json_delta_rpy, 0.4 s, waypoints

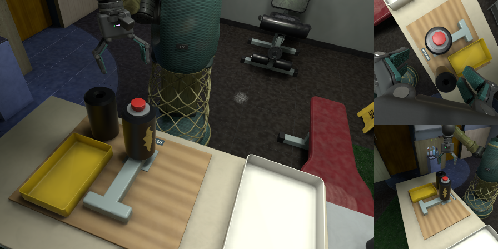R 783 -139 352, 21 20 -96, 48 -88 -8, 112. Camera 1414 43 778, -71 2 -71, -7 99 9

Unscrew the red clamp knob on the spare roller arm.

{"arm": {"position": {"x": 55.4, "y": 41.2, "z": 1.7}, "rotation": {"roll": -9.4, "pitch": 10.5, "yaw": -8.8}}}
